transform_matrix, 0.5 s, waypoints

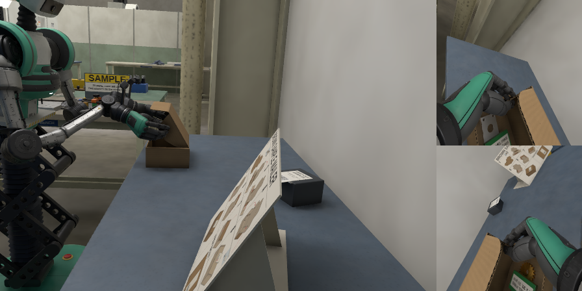R 535 -102 951, 90 34 -28, 28 -93 -24, 2, tips 14 37 124, 20 53 126, 4 55 127, -13 53 123, -27 49 110. L 531 108 950, 90 -33 -28, -26 -93 24, 2, tips 13 -38 123, 23 -55 127, 3 -57 127, -13 -55 123, -28 -49 109. Base. Camera 607 -1385 1232, 10 96 -26, 99 -8 6
right matrix: 0.337 0.275 0.900 0.535 -0.138 -0.932 0.336 -0.102 0.931 -0.237 -0.276 0.951; gripper: 0.002; thumb: 0.014 0.037 0.124; index: 0.020 0.053 0.126; middle: 0.004 0.055 0.127; ring: -0.013 0.053 0.123; little: -0.027 0.049 0.110
left matrix: 0.338 -0.263 0.904 0.531 0.147 -0.934 -0.327 0.108 0.930 0.244 -0.277 0.950; gripper: 0.002; thumb: 0.013 -0.038 0.123; index: 0.023 -0.055 0.127; middle: 0.003 -0.057 0.127; ring: -0.013 -0.055 0.123; little: -0.028 -0.049 0.109
base: 0.000 0.000 0.000

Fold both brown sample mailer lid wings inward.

right matrix: 0.322 0.298 0.899 0.525 -0.048 -0.943 0.329 -0.099 0.946 -0.149 -0.289 0.929; gripper: 0.000; thumb: 0.016 0.051 0.120; index: 0.020 0.040 0.122; middle: 0.004 0.047 0.123; ring: -0.012 0.048 0.121
left matrix: 0.321 -0.290 0.901 0.521 0.053 -0.945 -0.323 0.104 0.945 0.152 -0.288 0.930; gripper: 0.000; thumb: 0.016 -0.051 0.120; index: 0.020 -0.042 0.122; middle: 0.004 -0.047 0.123; ring: -0.012 -0.052 0.122; little: -0.028 -0.048 0.109
base: 0.000 0.000 0.001
